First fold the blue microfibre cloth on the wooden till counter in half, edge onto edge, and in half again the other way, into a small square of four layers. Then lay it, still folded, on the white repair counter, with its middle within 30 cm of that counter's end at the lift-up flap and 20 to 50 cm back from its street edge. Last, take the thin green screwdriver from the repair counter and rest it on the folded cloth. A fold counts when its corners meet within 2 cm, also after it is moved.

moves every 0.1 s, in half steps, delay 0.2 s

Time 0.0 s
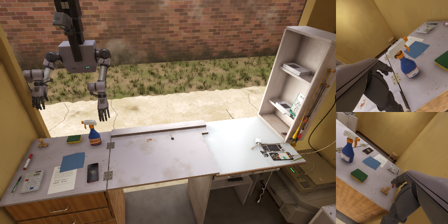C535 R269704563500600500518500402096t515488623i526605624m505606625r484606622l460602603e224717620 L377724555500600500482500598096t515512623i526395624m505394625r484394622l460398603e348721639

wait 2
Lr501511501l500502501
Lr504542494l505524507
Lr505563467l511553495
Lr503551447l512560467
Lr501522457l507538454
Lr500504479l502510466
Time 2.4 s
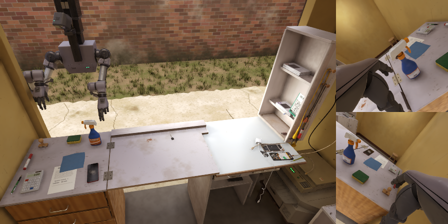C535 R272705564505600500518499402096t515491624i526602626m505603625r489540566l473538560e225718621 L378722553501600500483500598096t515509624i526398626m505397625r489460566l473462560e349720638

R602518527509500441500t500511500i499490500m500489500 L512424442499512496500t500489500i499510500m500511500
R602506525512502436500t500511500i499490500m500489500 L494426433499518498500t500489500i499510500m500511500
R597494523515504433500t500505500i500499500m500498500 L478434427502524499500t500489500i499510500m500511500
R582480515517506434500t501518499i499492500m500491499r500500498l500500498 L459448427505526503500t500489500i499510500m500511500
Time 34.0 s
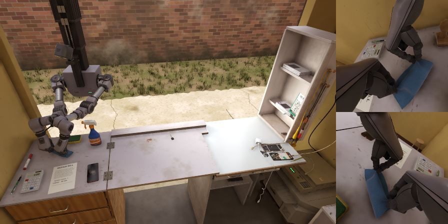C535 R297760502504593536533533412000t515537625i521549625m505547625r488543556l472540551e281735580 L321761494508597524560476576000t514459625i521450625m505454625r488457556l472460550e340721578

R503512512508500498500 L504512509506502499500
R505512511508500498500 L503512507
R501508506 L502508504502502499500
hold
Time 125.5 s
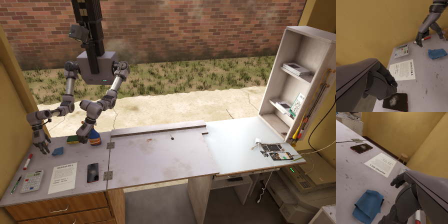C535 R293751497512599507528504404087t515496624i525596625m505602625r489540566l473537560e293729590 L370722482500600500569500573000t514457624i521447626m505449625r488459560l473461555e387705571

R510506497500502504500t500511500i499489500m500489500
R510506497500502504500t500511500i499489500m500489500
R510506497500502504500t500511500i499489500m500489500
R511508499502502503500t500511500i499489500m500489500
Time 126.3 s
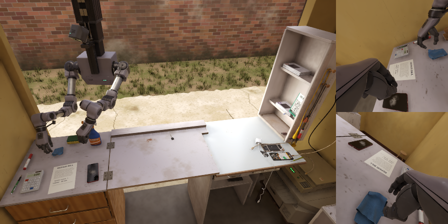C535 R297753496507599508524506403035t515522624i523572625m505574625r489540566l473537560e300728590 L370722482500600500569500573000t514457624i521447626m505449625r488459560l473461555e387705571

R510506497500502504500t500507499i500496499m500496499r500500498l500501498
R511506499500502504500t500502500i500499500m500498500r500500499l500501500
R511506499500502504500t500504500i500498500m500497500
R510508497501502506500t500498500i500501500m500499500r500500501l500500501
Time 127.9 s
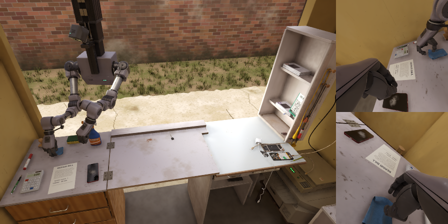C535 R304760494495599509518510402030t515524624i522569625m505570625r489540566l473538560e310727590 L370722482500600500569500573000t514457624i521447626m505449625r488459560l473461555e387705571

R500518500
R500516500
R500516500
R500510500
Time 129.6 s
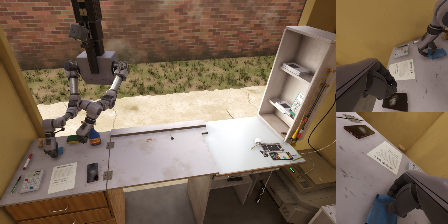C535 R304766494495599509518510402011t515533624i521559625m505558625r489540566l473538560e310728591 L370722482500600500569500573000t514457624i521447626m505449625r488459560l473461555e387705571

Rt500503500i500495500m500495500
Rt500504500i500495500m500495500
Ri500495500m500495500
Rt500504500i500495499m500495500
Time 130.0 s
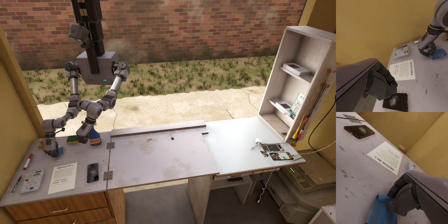C535 R304766494495599509518510402003t515536624i521554625m505553625r489540566l473538560e310728591 L370722482500600500569500573000t514457624i521447626m505449625r488459560l473461555e387705571

Rt500504500i500494499m500496500
Rt500506500
Rt500503499i500498499
Rt501511497i500494498m500494497r500500499l500500499
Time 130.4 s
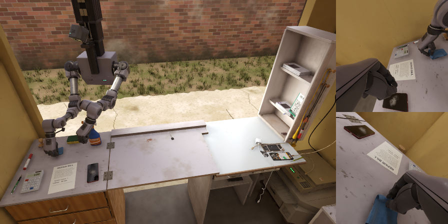C535 R304766494495599509518510402000t515536625i521551626m505549626r489540566l473538560e310728591 L370722482500600500569500573000t514457624i521447626m505449625r488459560l473461555e387705571

Rt501517494i499491497m500491495r500500497l500500497
Rt502522492i499488496m500489494
Rr500500497
Rr500500497l500500498
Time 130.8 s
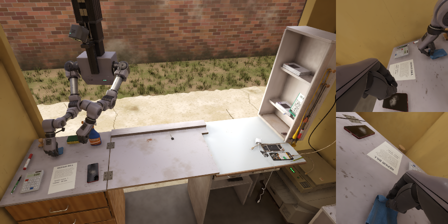C535 R304765494495599509518510402000t515537625i521550626m505548626r489540563l473538557e310728591 L370722482500600500569500573000t514457624i521447626m505449625r488459560l473461555e387705571

Rl500500498
Rr500500497l500500498
Rl500500498
Rr500501497l500501498
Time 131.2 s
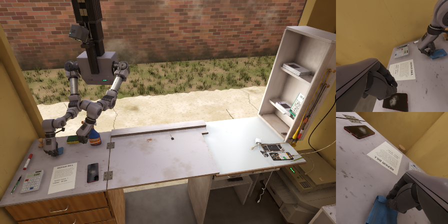C535 R304765494495599509518510402000t515536625i521550625m505548626r489540560l473538555e310728591 L370722482500600500569500573000t514457624i521447626m505449625r488459560l473461555e387705571

Rl500501498
Rr500501498l500501498
Rr500501498l500501498
Rr500501499
Rr500501499l500501499
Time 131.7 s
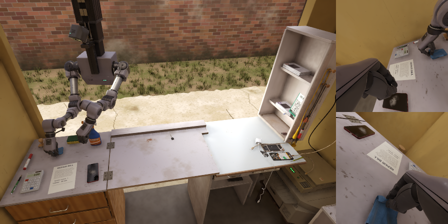C535 R304765494495599509518510402000t515536625i521550625m505548626r488542556l472539551e310728591 L370722482500600500569500573000t514457624i521447626m505449625r488459560l473461555e387705571

hold
Rr500501500
R499494503
R498482508
R497472511
R498470513
R498464513497500499500
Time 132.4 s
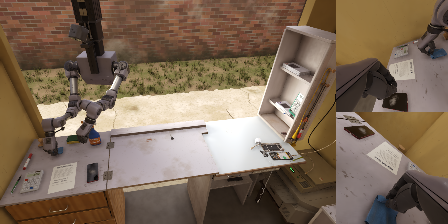C535 R304764494495599509518510402000t515536625i521550625m505548626r488543556l472540551e310728591 L370722482500600500569500573000t514457624i521447626m505449625r488459560l473461555e387705571

R498460513495500498500
R495454512491500496500
R493448513487500493500
R492446514485500494500
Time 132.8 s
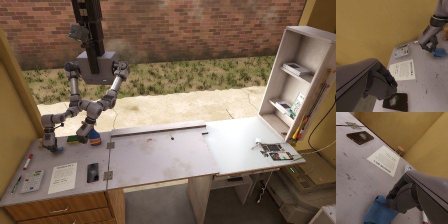C535 R303757497496600507518508402000t515536625i521550625m505548626r488543556l472540551e311730593 L370722482500600500569500573000t514457624i521447626m505449625r488459560l473461555e387705571

R493450513485500494500
R496464509491500496500
R497482504496500497500
hold
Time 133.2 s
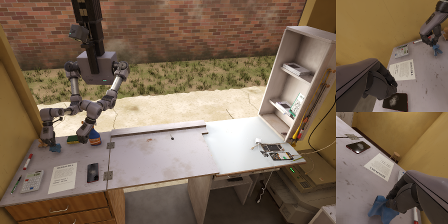C535 R302746499500600497518497402000t515536625i521549625m505548626r488543556l472540551e310732595 L370722482500600500569500573000t514457624i521447626m505449625r488459560l473461555e387705571

hold
hold
hold
hold
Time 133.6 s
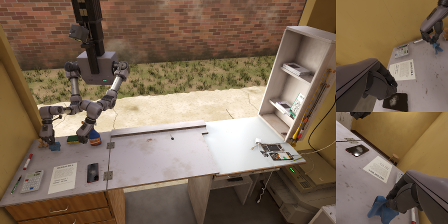C535 R302744500501600495518495402000t515536625i521549625m505548626r488543556l472540551e310732596 L370722482500600500569500573000t514457624i521447626m505449625r488459560l473461555e387705571

hold
hold
hold
hold
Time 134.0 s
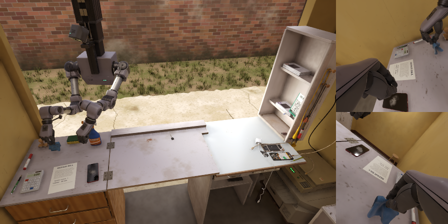C535 R302744500501600495518495402000t515536625i521549625m505548626r488543556l472540551e310732595 L370722482500600500569500573000t514457624i521447626m505449625r488459560l473461555e387705571

hold
hold
R498502501
R495512507
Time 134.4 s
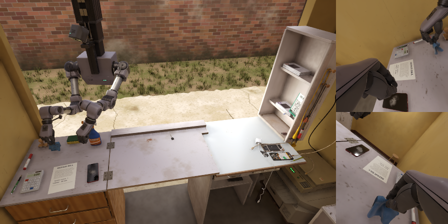C535 R302744500501600495518495402000t515536625i521549625m505548626r488543556l472540551e310732595 L370722482500600500569500573000t514457624i521447626m505449625r488459560l473461555e387705571

R493524516
R491528521
R490524524
R490518526
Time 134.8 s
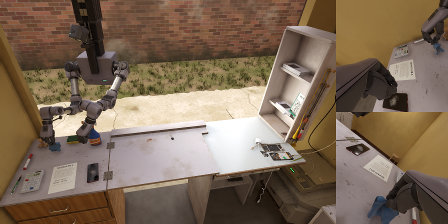C535 R301746501501600495518495402000t515536625i521549625m505548626r488543556l472540551e310734597 L370722482500600500569500573000t514457624i521447626m505449625r488459560l473461555e387705571

R490514531503500501500
R490510531
R490512531504500500500
R492512530505500502500
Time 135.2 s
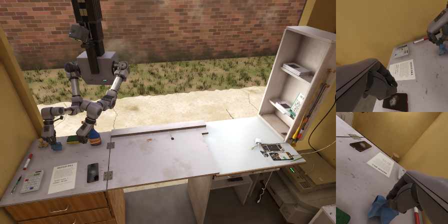C535 R299750508501600496518496402000t515536625i521549625m505548626r488543556l472540551e308738604 L370722482500600500569500573000t514457624i521447626m505449625r488459560l473461555e387705571

R492512530507500501500
R493510529507500501500
R492510527507500501500
R496506518
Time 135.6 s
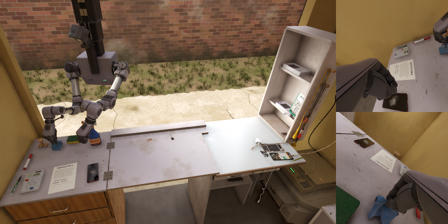C535 R297753514500600500518500402000t515536625i521549625m505548626r488543556l472540551e308741607 L370722482500600500569500573000t514457624i521447626m505449625r488459560l473461555e387705571

hold
hold
hold
hold
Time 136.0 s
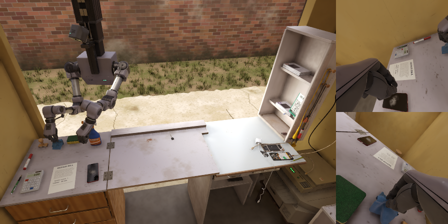C535 R296754517500600502518502402000t515536625i521549625m505548626r488543556l472540551e308741608 L370722482500600500569500573000t514457624i521447626m505449625r488459560l473461555e387705571

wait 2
R501506493503500501500
R502512483506500503500
R503516477508500502500
R504516479
R504520482
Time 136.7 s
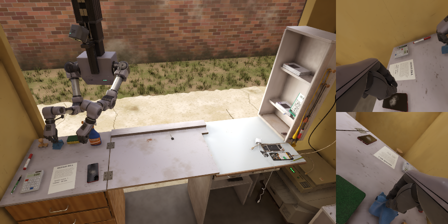C535 R297755515499600505518505402000t515536625i521549625m505548626r488543556l472540551e308740606 L370722482500600500569500573000t514457624i521447626m505449625r488459560l473461555e387705571

R503520485
R503522489497500499500
R501522493495500498500
R499522498495500498500
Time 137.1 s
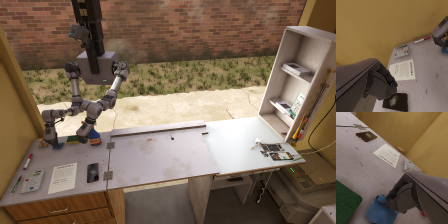C535 R297759512499600507518507402000t515536625i521549625m505548626r488543556l472540551e307739604 L370722482500600500569500573000t514457624i521447626m505449625r488459560l473461555e387705571

R500520500493500499500
R500514500
hold
hold
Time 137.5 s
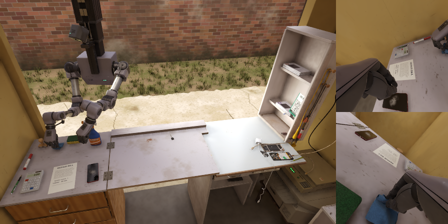C535 R297763511500600503518503402000t515536625i521549625m505548626r488543556l472540551e307741607 L370722482500600500569500573000t514457624i521447626m505449625r488459560l473461555e387705571

hold
R498496505507500501500
R497490511515500503500
R496486514521500504500
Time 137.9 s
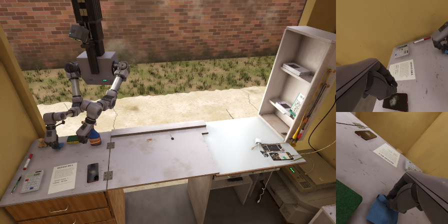C535 R297764511500600502518502402000t515536625i521549625m505548626r488543556l472540551e307741607 L370722482500600500569500573000t514457624i521447626m505449625r488459560l473461555e387705571

R496488518521500504500
R496492521520500503500
R495496524518500504500
R495498524515500503500
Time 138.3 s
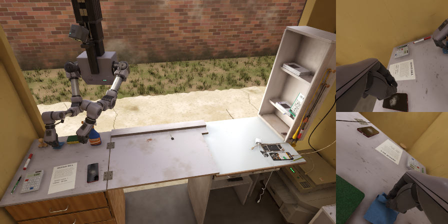C535 R297762515497599516518516403000t515536625i521549625m505548626r488543556l472540551e307738603 L370722482500600500569500573000t514457624i521447626m505449625r488459560l473461555e387705571

R497498523515500503500
R497500523513500502500
R497500523510500501500
R497502523508500502500
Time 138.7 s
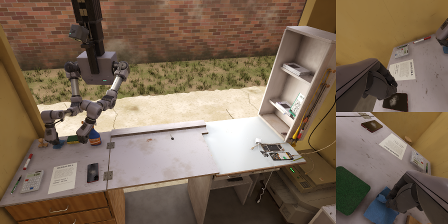C535 R296761519495597526517526405000t515536625i521549625m505548626r488543556l472540551e307738602 L370722482500600500569500573000t514457624i521447626m505449625r488459560l473461555e387705571

R496502521507500501500
R498502513
hold
hold
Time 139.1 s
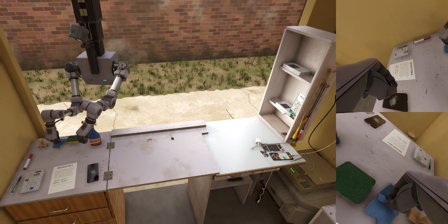C535 R295761524495595532517532407000t515536625i521549625m505548626r488543556l472540551e307738603 L370722482500600500569500573000t514457624i521447626m505449625r488459560l473461555e387705571

R500500500501500502500
hold
hold
R500504500492500498500
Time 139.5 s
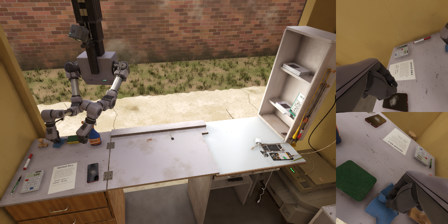C535 R295761525494594532517533407000t515536625i521549625m505548626r488543556l472540551e307738603 L370722482500600500569500573000t514457624i521447626m505449625r488459560l473461555e387705571

R499508503485500497500
R498512508479500496500
R499510507475500496500t502521492m500491494
R498506505479500496500t502514495i500497499m500498497r500499502l500499502
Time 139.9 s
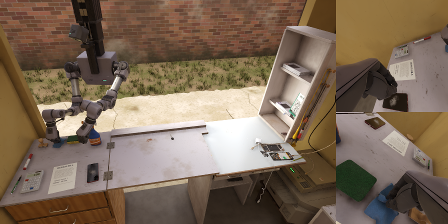C535 R295763525495597525517526405000t515536625i521549625m505548626r488543556l472540551e307740606 L370722482500600500569500573000t514457624i521447626m505449625r488459560l473461555e387705571

R500502504485500497500t501501498i501510502m500510499r500499505l500499504
R498498501490500499500t500491499i502517501m500518500r500497509l501497506
R500498500495500498500t500488499i502518500m500519500l500498507
R500498500497500499500t500489501i501512499m500512501r500499505
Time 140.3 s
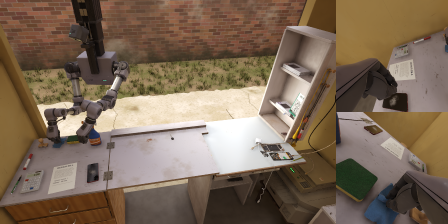C535 R294764525498599512517512402000t515538624i521553626m505553625r488542559l473539554e307744614 L370722482500600500569500573000t514457624i521447626m505449625r488459560l473461555e387705571

Rt500496500i501505498m500504500
Ri500501499
hold
R502490499
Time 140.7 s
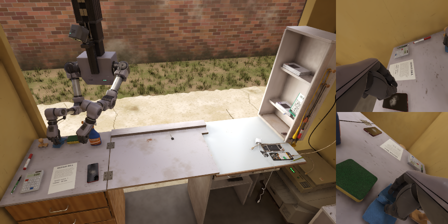C535 R295763525498599510518510402026t515526624i522567625m505568625r489540566l473537560e307745615 L370722482500600500569500573000t514457624i521447626m505449625r488459560l473461555e387705571

R503478496497500499500
R502472495
R502472495497500499500t500497500i500503500m500502500
R502472487497500499500t500494500i501506500m500506500
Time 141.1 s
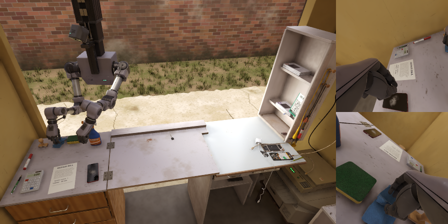C535 R295760525498600509518509402026t515526624i522568625m505568625r489540566l473537560e307744614 L370722482500600500569500573000t514457624i521447626m505449625r488459560l473461555e387705571

R504468479495500498500t500493500i501506500m500506500
R505464468492500498500
R504466463490500499500m500502500
R504468463493500499500
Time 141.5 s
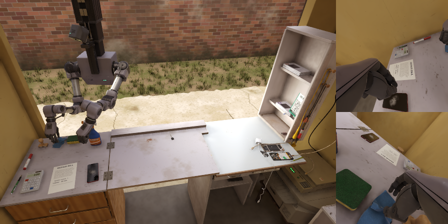C535 R295754522499600506518506402038t515521624i523573625m505573625r489540566l473537560e307743611 L370722482500600500569500573000t514457624i521447626m505449625r488459560l473461555e387705571

R504474470493500499500
R501484481
R501496493
hold
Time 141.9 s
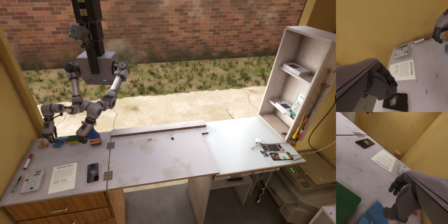C535 R296748514500600500518500402040t515519624i523574625m505574625r489540566l473537560e307739605 L370722482500600500569500573000t514457624i521447626m505449625r488459560l473461555e387705571

hold
R493508513500506500500t500498500i500502500m500502500
R488516527498514501500t500497500i500503500m500503500
R483524539496520500500 Li500502500
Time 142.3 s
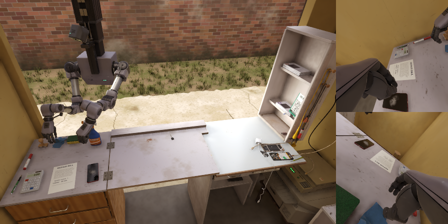C535 R296748514500600500517500402040t515519624i523574625m505575625r489540566l473537560e307739605 L370722482500600500569500573000t514457624i521447626m505449625r488459560l473461555e387705571

R481526543496522500500
R479528544497522502500 Li500502499
R480530541498522501500 Li500503499
R487534530498516501500
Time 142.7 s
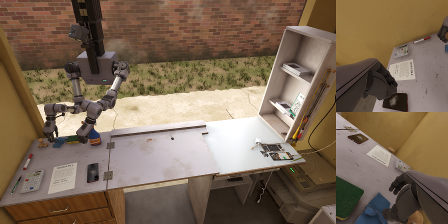C535 R292753522499600497503497400045t515517624i523577625m505577625r489540566l473537560e309744613 L370722482500600500569500573000t514457624i521447626m505449625r488459560l473461555e387705571

R492536518498510501500
R496536509
R497534504
R498528501
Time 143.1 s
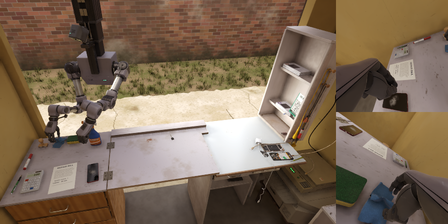C535 R290761528498600496493496400046t515517624i523577625m505577625r489540566l473537560e310748623 L370722482500600500569500573000t514457624i521447626m505449625r488459560l473461555e387705571

R500520500
R502516499
R500514500
R500510500
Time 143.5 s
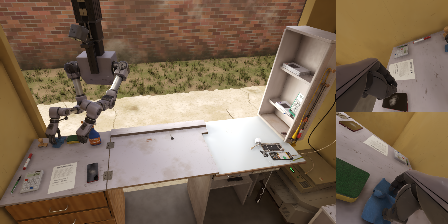C535 R290765528498600496493496400046t515517624i523577625m505577625r489540566l473537560e310748626 L370722482500600500569500573000t514457624i521447626m505449625r488459560l473461555e387705571

hold
Rt500500501
hold
hold
R500504500t500496500i500504500m500504500
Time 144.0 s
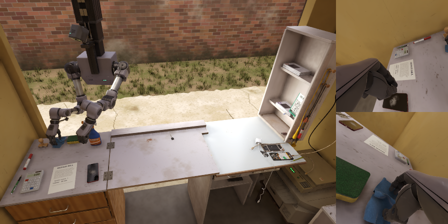C535 R290766528498600496493496400046t515516624i523577625m505577625r489540566l473537560e310748626 L370722482500600500569500573000t514457624i521447626m505449625r488459560l473461555e387705571

R501502497t500492500i501507500m500507500
R502502492t500487500i501510500m500510500
R503502489500500500500t500483499i501511500m500511500
R502502487t500483499i501509500m500509500
R502502487t500487499
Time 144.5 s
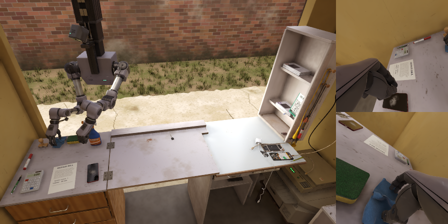C535 R290766526498600497493496400063t515508625i524586625m505586625r489540566l473537560e310748624 L370722482500600500569500573000t514457624i521447626m505449625r488459560l473461555e387705571

R502502487t500492499
R502500487t500497499
R504500486t500506501i500497500m500498500
R503500485t501515503i500494501m500495500r500500498l500500498
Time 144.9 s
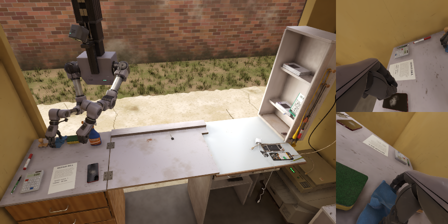C535 R290766524498600497493497400085t515493623i525593625m505593625r489540566l473537560e309747622 L370722482500600500569500573000t514457624i521447626m505449625r488459560l473461555e387705571

R501500486t500508501i500501500m500501500r500499500l500501500
R502502487502500499500t500505500l500500501
R502504487r500500501l500500501
R502502487t501502500
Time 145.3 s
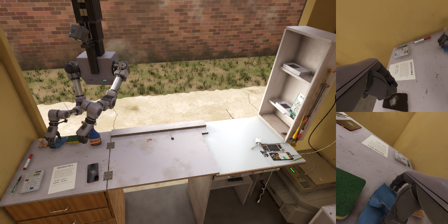C535 R291766521498600497493497400074t515500625i524589626m505590625r489540565l473538559e309746620 L370722482500600500569500573000t514457624i521447626m505449625r488459560l473461555e387705571

hold
hold
hold
R500490500
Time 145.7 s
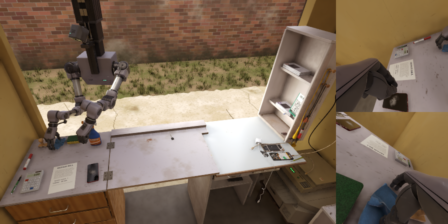C535 R291766519499600498493498400078t515500624i525593625m505593625r489540566l473538560e309746618 L370722482500600500569500573000t514457624i521447626m505449625r488459560l473461555e387705571

R501480502t500504500i500497500m500498500 Li500503499
R500480504498502501500t500506500i499494500m500495500
R498488508500504500500t500508500i499491500m500492500
R497494511t500510500i499490500m500490500
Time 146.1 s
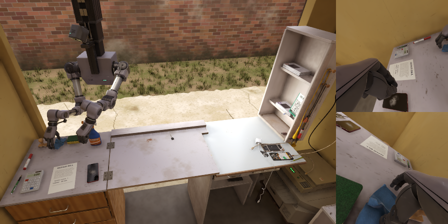C535 R291763519499600497493497400072t515504624i524590625m505591625r489540566l473538560e310745617 L370722482500600500569500573000t514457624i521448626m505449625r488459560l473461555e387705571

R496498509500504500500t500511500i499489500m500489500
R496500509500504500500t500504500i499495500m500490500
R497500511502504499500t500503500i500495500m500495500
R497500511t500503500m500497500
